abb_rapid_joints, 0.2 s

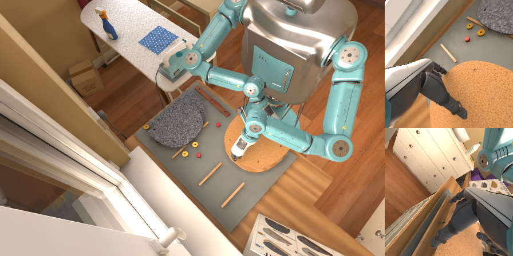R joints 78 6 -93 113 46 -61 19, 326 138 76, 18 1 -98, 0 100 1, 72, tips 14 -14 122, 15 102 124, 6 44 75. L joints 65 32 -57 111 50 -103 61, 475 136 100, -36 0 -93, -93 0 36, 72, tips 15 12 123, 15 -105 124, 6 -44 75. Torso joints 241. Base. Camera 816 344 1043, -25 -41 -88, -71 69 -12
T_ROB_R: MoveAbsJ [78.3,5.9,-93.4,113.4,46.1,-60.7,19.1], vmax, fine, tool0;
T_ROB_R: g_MoveTo 71.7;
T_ROB_R: Set_thumb [14.3,-13.7,122.4];
T_ROB_R: Set_index [15.3,102.5,124.2];
T_ROB_R: Set_middle [6.1,43.7,74.6];
T_ROB_L: MoveAbsJ [64.7,32.0,-56.8,110.8,49.7,-103.2,60.9], vmax, fine, tool0;
T_ROB_L: g_MoveTo 71.7;
T_ROB_L: Set_thumb [15.2,12.3,123.0];
T_ROB_L: Set_index [15.3,-105.2,123.6];
T_ROB_L: Set_middle [6.1,-43.6,74.6];
Set_torso [241.2];
Set_base [0.0,0.0,0.0];

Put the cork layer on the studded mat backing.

T_ROB_R: MoveAbsJ [78.1,5.9,-93.5,113.3,45.7,-60.6,19.1], vmax, fine, tool0;
T_ROB_R: g_MoveTo 56.1;
T_ROB_R: Set_thumb [9.4,-11.2,122.6];
T_ROB_R: Set_index [13.3,96.5,125.2];
T_ROB_R: Set_middle [5.8,43.4,75.3];
T_ROB_L: MoveAbsJ [64.1,32.1,-56.9,111.1,50.1,-103.4,61.1], vmax, fine, tool0;
T_ROB_L: g_MoveTo 56.6;
T_ROB_L: Set_thumb [15.2,12.0,123.1];
T_ROB_L: Set_index [15.9,-90.7,126.6];
T_ROB_L: Set_middle [5.8,-43.3,75.2];
Set_base [-0.1,-0.1,0.0];
